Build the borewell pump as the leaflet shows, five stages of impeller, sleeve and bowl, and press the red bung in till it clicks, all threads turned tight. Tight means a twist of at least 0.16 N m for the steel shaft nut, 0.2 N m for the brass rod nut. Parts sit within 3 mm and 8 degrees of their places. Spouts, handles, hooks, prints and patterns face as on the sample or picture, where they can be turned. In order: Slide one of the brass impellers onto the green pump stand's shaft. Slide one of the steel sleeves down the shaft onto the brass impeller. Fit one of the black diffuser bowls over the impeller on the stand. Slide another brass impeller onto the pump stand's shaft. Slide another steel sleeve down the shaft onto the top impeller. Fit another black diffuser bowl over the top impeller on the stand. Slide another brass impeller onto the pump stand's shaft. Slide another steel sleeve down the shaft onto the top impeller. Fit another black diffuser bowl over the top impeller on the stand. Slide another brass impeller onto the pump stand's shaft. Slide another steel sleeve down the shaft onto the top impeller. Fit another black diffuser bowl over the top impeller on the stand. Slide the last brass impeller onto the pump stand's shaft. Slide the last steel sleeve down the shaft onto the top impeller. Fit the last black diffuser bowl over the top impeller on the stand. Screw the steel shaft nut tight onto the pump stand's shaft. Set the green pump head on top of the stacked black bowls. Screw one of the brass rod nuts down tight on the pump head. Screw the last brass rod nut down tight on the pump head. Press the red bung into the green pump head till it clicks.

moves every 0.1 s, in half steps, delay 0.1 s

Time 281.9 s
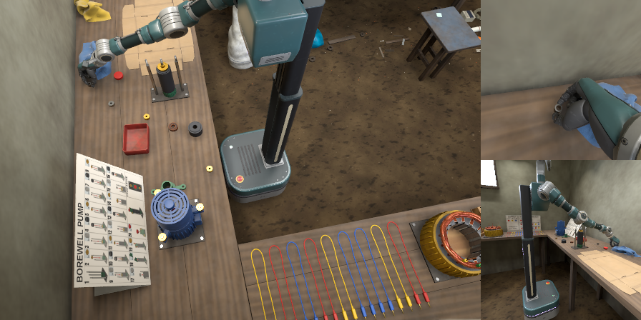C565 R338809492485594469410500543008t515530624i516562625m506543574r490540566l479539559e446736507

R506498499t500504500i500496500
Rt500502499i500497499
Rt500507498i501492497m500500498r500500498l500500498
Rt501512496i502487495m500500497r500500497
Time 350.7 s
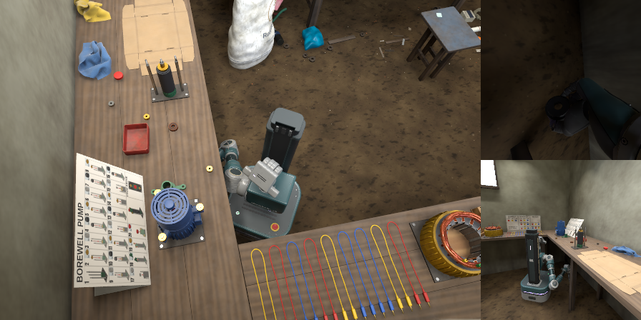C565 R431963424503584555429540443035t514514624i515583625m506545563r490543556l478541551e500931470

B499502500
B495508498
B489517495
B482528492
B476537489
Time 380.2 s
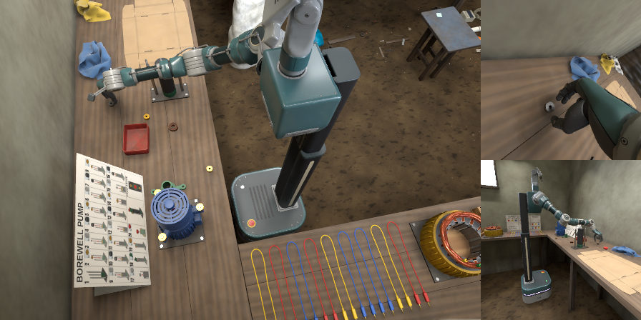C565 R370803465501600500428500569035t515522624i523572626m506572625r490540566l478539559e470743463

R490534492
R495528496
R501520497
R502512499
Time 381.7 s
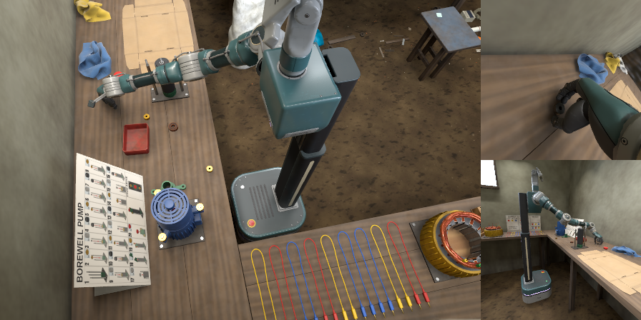C565 R368809464500600500428500569037t514521625i524573626m506572625r490540566l478539559e467742458

Ri500499500
Rt501501499
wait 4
R504496500
hold
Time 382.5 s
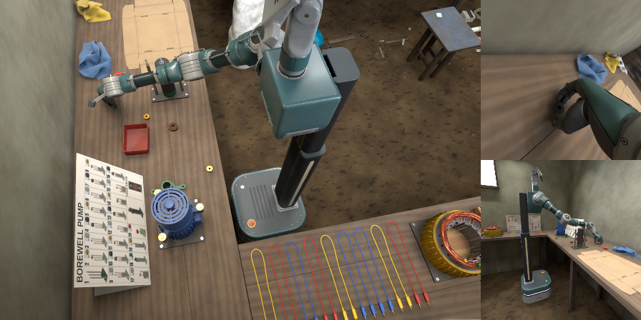C565 R368809464500600500428500569035t515522624i524572626m506572625r490540566l478539559e468742458

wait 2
Rt500501500i500495499m500498500
Rt500504500i500493499m500495500
hold
Ri500496500m500495500
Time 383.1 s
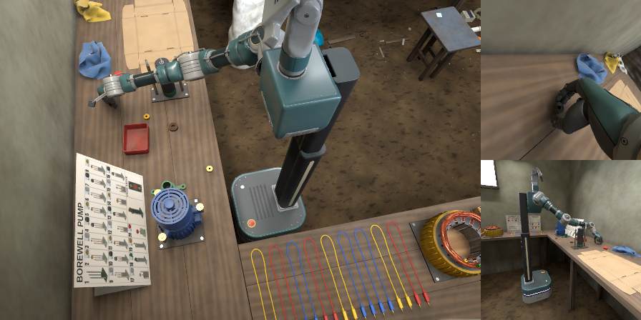C565 R368809464500600500428500569029t515524624i524567625m506569625r490540566l478539559e468742458

Rt500503500i500496500m500495500
Rm500495500
Rt500503500i500496500m500495500
Rt500504500i500498500m500495500
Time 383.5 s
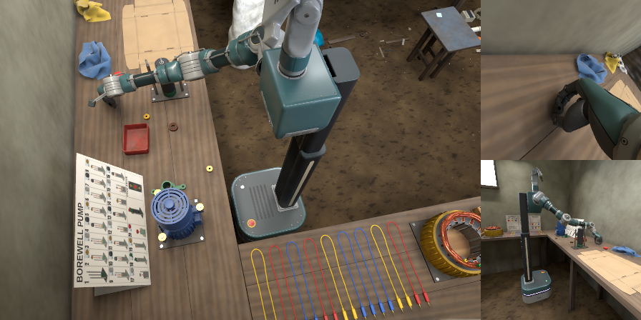C565 R368809464500600500428500569022t515527624i524563625m506563625r490540566l478539559e468742458

Rt500499500i500501500m500498500
Rt500508498i499497499m500497498r500500499
Rt501516496i498493498m500494497r500500497l501500497
Rt501516496
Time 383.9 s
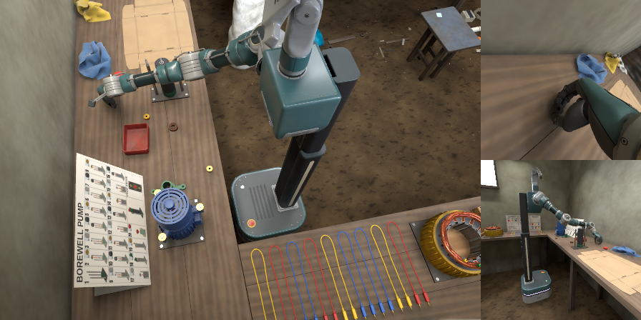C565 R368809464500600500428500569019t515528624i524563625m506561625r490540566l478539559e468742458

Rt501515496i499492498m500493498r500500497
Ri499491497m499493497r500500497l501500497
Rr500500497
Rr500500497
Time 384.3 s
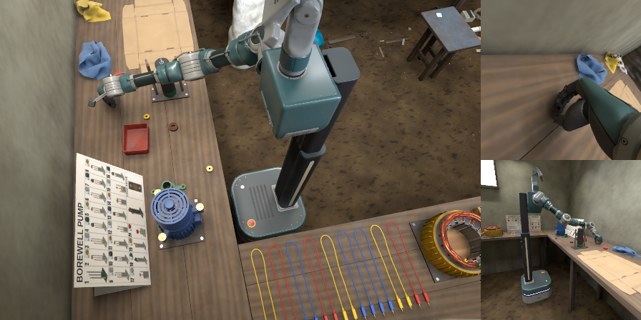C565 R368809464500600500428500569017t515529624i524562625m506560625r490540562l479539555e468742458

Ri499492498r500500497l500500498
hold
hold
R502494499m500494498r499501498l500501499
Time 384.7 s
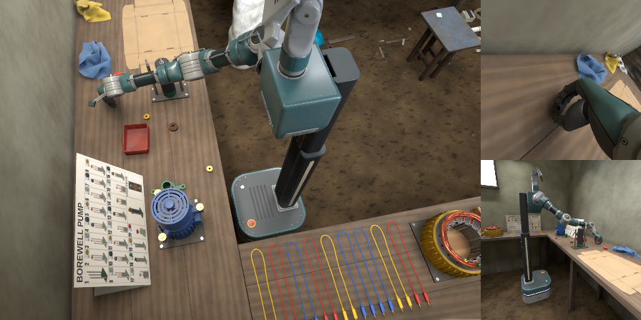C565 R368809464500600500428500569017t515529624i524562625m506560625r491539559l479539553e468742458

R502488499
R504476500
R507464500500498500500i498491497r500501499l500501499
R509444504500494500500
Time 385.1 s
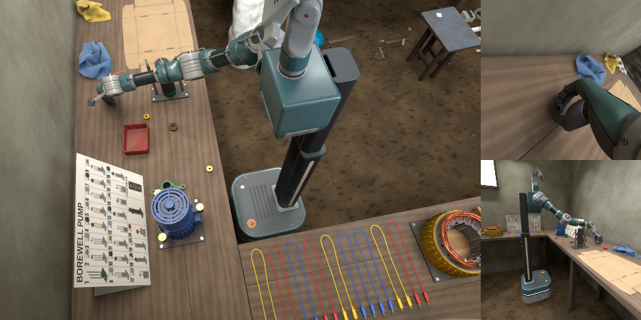C565 R368806464500600500428500569017t515529624i524562625m506560625r490540557l479540552e469742460

R513428506500492500500
R523416514500486500500r500502499l500501499e522492559
R532410518500482500500t502516495e529488571
R545410524500476500500t502518495i498490497m500493497
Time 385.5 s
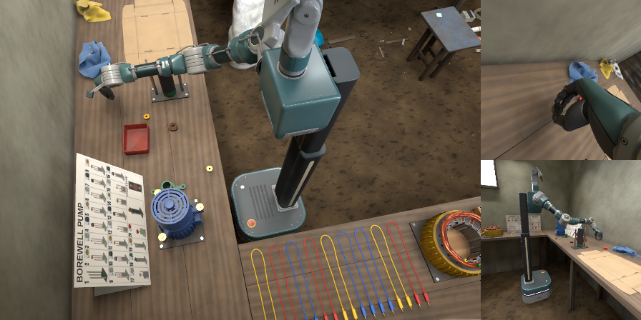C565 R371791467500600501423500564017t515529624i524562625m506560625r490542556l478542551e474742472

R554412528497472499500t502520493i498489496m500492496
R565422534499470498500t502521493i498488496m500491496
R569432533500470500500
R565450531500474500500
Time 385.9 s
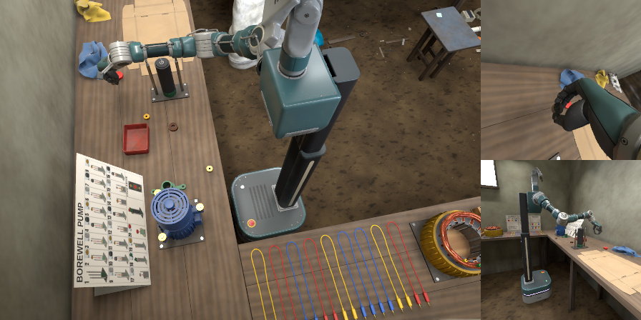C565 R382774473500600501412500548016t515530624i523562625m506560625r490543556l478542551e485738490

R557462524499478498500
R541478517499484498500
R527486510499490498500
R514494503
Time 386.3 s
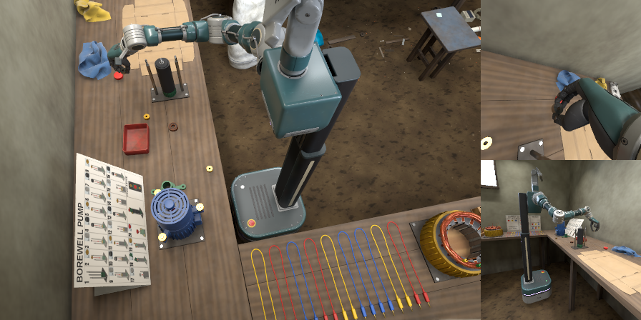C565 R392768478500600500406500535016t515530624i524562625m506560625r490543556l478542551e493734499

hold
hold
hold
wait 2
R503490498e502488503
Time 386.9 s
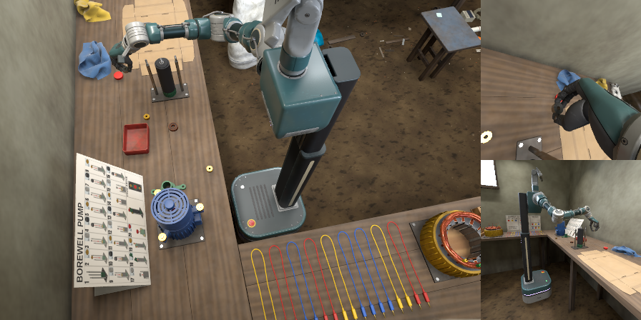C565 R393767478501600500406501534016t515530624i524562625m506560625r490543556l478542551e493733500

R503474498e502472503
R502458499e501458502
R503446498e500452500
R503438498e498450501
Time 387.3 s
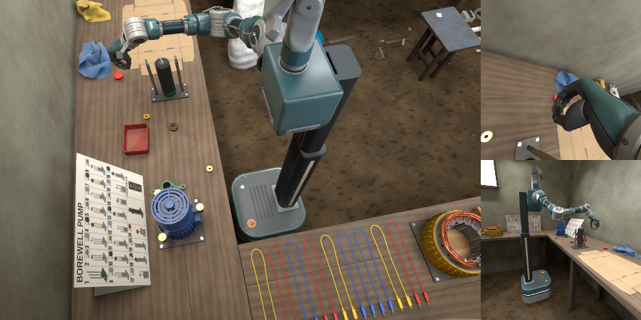C565 R393760478501600500406501534016t515530624i524562625m506560625r490543556l478542551e493726500

R502444499e498452501
R502454499e500456500
R503458498e502458499
R503456498e503456501
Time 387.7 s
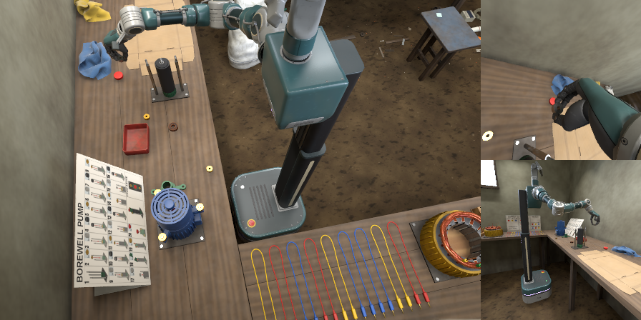C565 R393749478501600500406501534016t515530624i524562625m506560625r490543556l478542551e493716500

R503454498e501456502
R503460498e502460499
R503474498e503468498
hold
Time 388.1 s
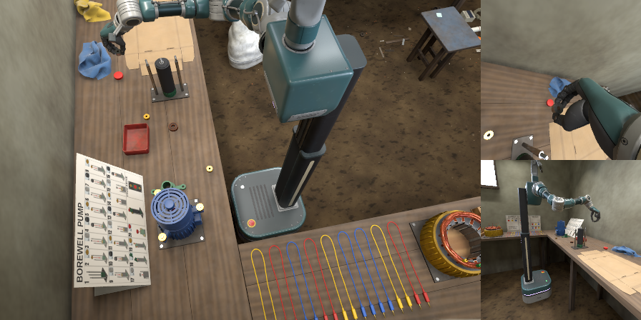C565 R393742478501600500406500534016t515530624i524562625m506560625r490543556l478542551e493708500

hold
hold
hold
hold
Rm500492497 B500503501
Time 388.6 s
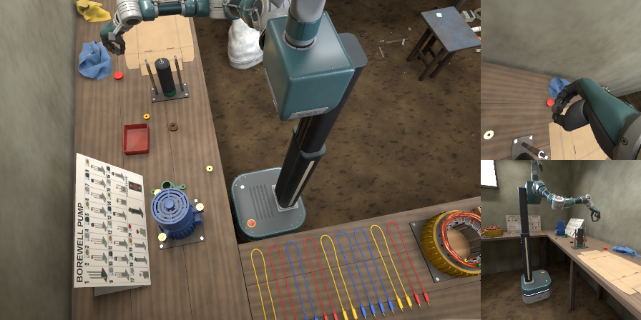C565 R393742478501600500406501534016t515530624i524562625m506560625r490543556l478542551e493708500

B500510504
B500517506
B500515505
hold
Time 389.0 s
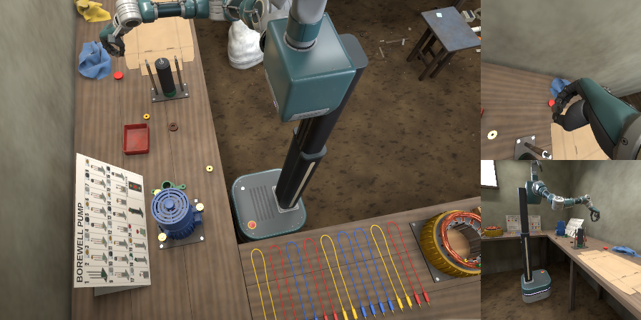C565 R393742472501600500406501533016t515530624i524562625m507560625r490543556l478542551e493708494

hold
hold
hold
hold
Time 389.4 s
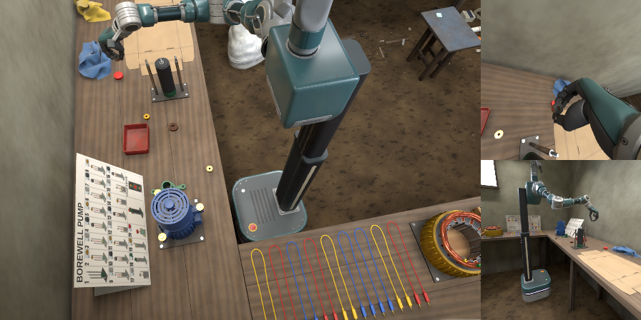C565 R393742472501600500406501533016t515530624i524562625m507560625r490543556l478542551e494708494

hold
hold
hold
hold
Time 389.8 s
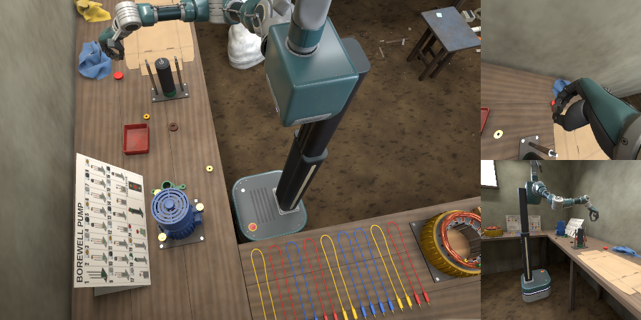C565 R393742471501600500405501533016t515530624i524562625m507560625r490543556l478542551e493708494

R509496504500498500500
R517492506500494500500
R533488513500490500500
R548488522500486500500
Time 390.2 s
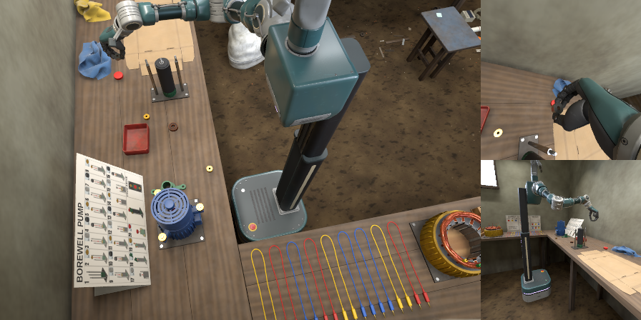C565 R395741472501600500405501530016t515530624i524562625m507560625r490543556l478542551e496706497

R563492532500480500500
R573496536500474500500
R575502532498472501500e582456547
R573508528498472501500e583490525
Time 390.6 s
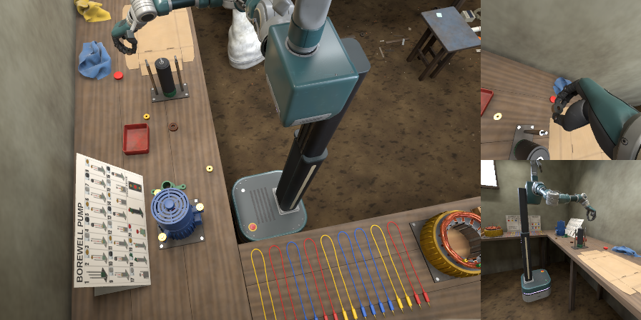C565 R408740479500600500401500515016t515530624i524562625m507560625r490543556l478542551e511695509

R573520528500472500500e583516511
R573526528500474500500
R568530524500476500500
R557528517500482500500
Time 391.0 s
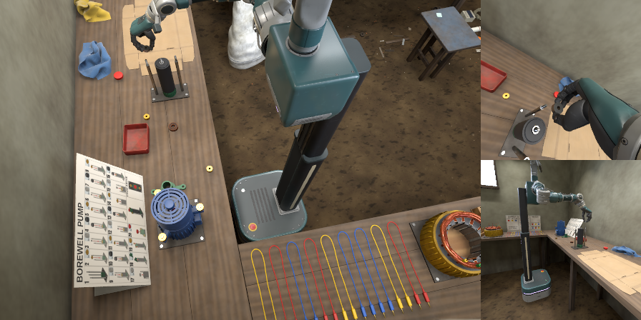C565 R422745485500600500400500495016t515530624i524562625m507560625r490543556l478542551e529700509

R542522507500486500500
R527516502
R514508501502496499500
hold
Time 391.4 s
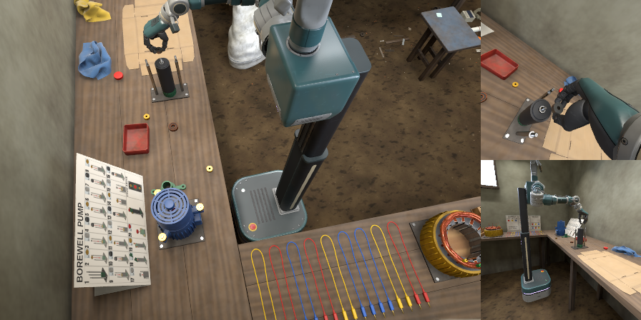C565 R430749487499600500401499487016t515530624i524562625m507560625r490543556l478542551e535702508

hold
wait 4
R501500497
hold
R501500497
